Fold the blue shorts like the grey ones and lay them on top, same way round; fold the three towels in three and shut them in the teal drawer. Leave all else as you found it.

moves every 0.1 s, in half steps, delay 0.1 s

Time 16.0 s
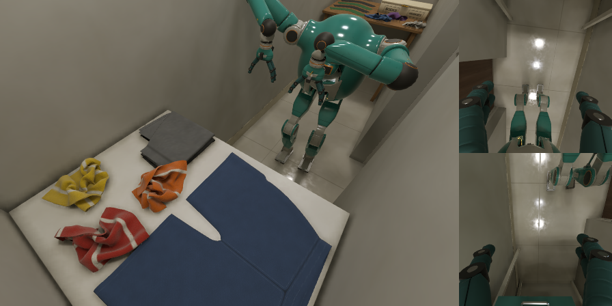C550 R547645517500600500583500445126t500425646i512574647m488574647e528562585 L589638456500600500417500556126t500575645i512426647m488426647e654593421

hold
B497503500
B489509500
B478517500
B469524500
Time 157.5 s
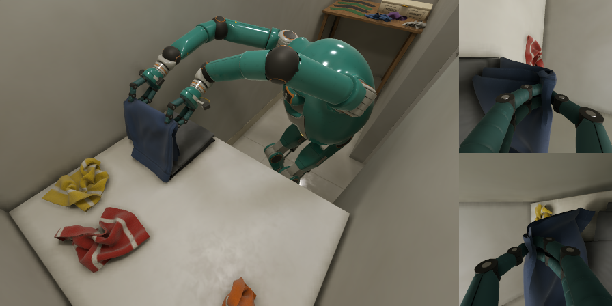C550 R410620418445544429527590535004t500482645i512503646m488504646e488588517 L451623387446545429473410465003t500525644i512505644m488505644e533566383

R517524521506500495500 L517524521506500495500
R517524521506500495500 L517526521506500495500
R517524521506500495500 L516526523506500495500
R517526521507500493500 L517524521506500495500
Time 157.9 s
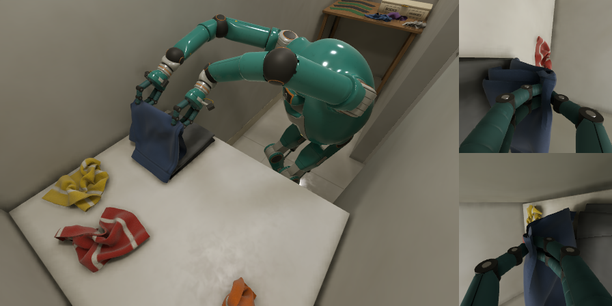C550 R414626422447550431530587539004t500483645i512503646m488504646e488588521 L454629392448550431469413461003t500525644i512505644m488505644e533567384

R517526521507500493500 L517524521508498496500
R518526520506498495500 L517526521508498496500
R517526521506500495500 L517526521506500495500
R517524521508500496500 L517524521507502493500
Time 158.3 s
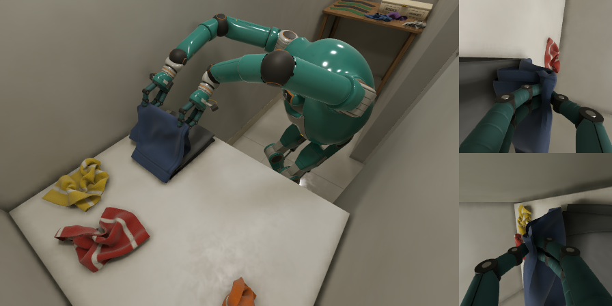C550 R417632427450556434534583544004t500483645i512503646m488504646e489588525 L458635397450556434466417456003t500525644i512505644m488505644e532569385

R517522521508500496500 L517524521507500493500
R516524523507500493500 L517524521506500495500
R517526521507500493500 L516524523506500495500
R515524520506500495500 L517522521509500494500
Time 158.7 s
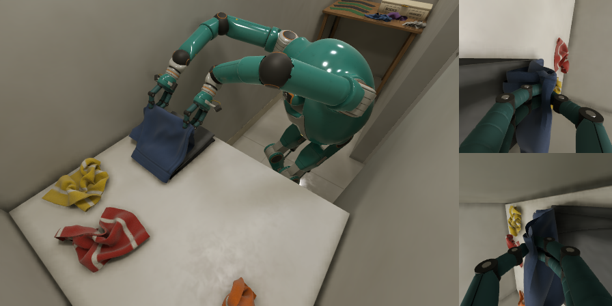C550 R421637432452561437537579549004t500483645i512503647m488504646e490588529 L462640402452561437462421452003t500524644i512505644m488505644e531571385

R515522520506500495500 L517522521509500494500
R517522521507500493500 L515522520506500495500
R517522521507500493500e504494508 L515522520506500495500i500516490
R515522520506500495500 L515520520508500496500
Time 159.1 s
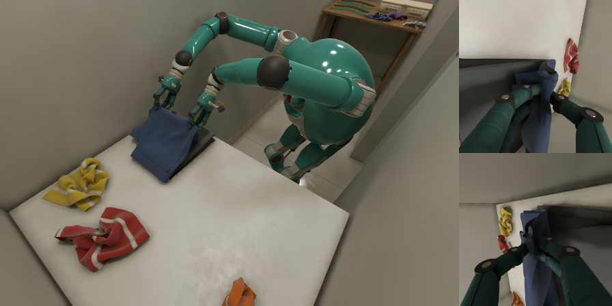C550 R425643437455567441541575553004t500483644i512503647m488504646e491588531 L466645407455567440459425447003t500524644i512505644m488505644e530573386

R515520517508500496500 L516520518506500495500e499502504
R514518519508500496500 L516520518506500495500
R514520519506500495500 L515520520506500495500
R514520519506500495500 L514520519506500495500
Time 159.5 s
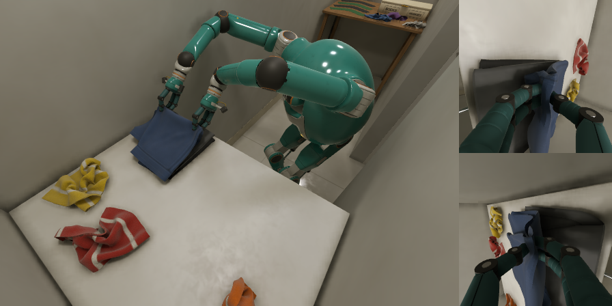C550 R428647441457571444543570556004t500483644i512503647m488504646e492587534 L469650411458571444456430444003t500524644i512505644m488505644e529574387

R514518519506500495500 L515518517505500496500
R513518516505500496500 L515518517505500496500
R514518515505500496500 L513516516506500495500
R511516515505500496500 L511516515506500495500
